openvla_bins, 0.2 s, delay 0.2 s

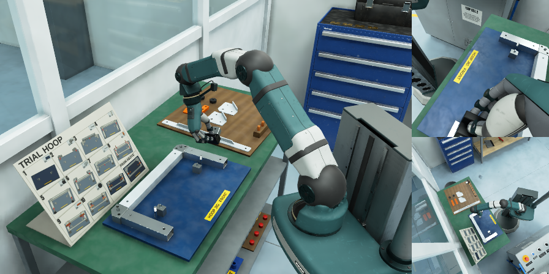R 15 -4 1381, 56 55 63, -40 84 -37, 6, tips 14 36 124, 22 55 125, 4 58 125. Base. Camera 1746, 1 -83 -55

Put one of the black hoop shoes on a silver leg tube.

129 139 111 104 94 109 0 128 128 128 128 128 128 128 128 128 128 128 128
